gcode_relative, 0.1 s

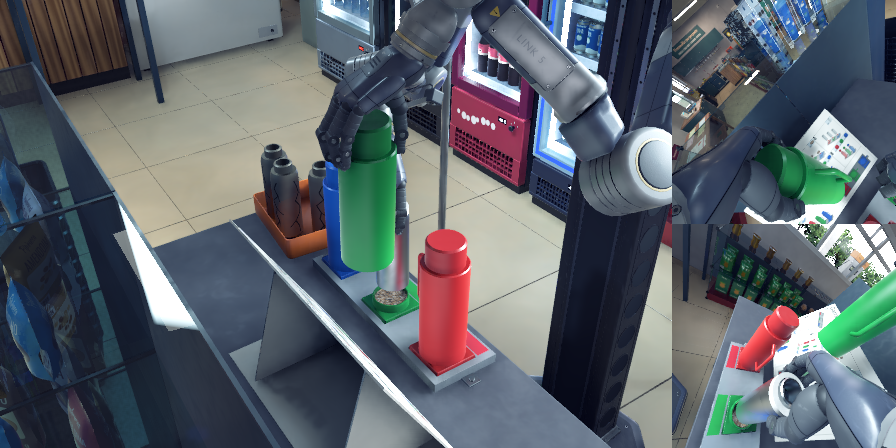R 402 -93 208, 0 0 -100, 51 86 0, 51, tips 15 15 124, 21 81 125, 4 80 125, -12 75 122, -28 76 109. L 535 20 425, 0 0 -100, -91 40 0, 69, tips 15 -4 125, 21 -88 125, 5 -88 125, -13 -83 122, -28 -84 109. Base. Camera 1020 658 844, -46 -69 -55, -81 59 -6

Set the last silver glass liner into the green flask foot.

T1 G91 G1 X0.1 Y0.1 Z-0.8 A0.0 B0.0 C0.0 S36.0
T2 G91 G1 X0.0 Y0.0 Z0.0 A0.0 B0.0 C0.0 S53.5
